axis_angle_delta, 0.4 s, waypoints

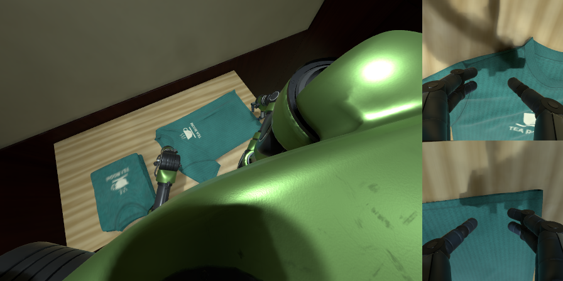R 348 -540 72, 0 0 -100, -100 1 0, 45, tips 0 -32 145, 12 30 147, -12 31 147. L 348 47 72, 0 0 -100, 100 0 0, 46, tips 0 32 145, 12 -31 147, -12 -31 147. Base. Camera 80 -31 865, 31 -19 -93, -52 -85 0

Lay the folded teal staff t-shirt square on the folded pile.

right position: 0.1 0.6 -5.4; thumb: 0.0 -0.1 0.0; index: 0.0 0.0 0.0; middle: 0.0 0.1 0.0
left position: 0.2 0.1 -5.3; gripper: 4.6; thumb: 0.0 0.0 0.0; index: 0.0 -0.1 0.0; middle: 0.0 0.0 0.0
base: 0.0 0.0 0.0
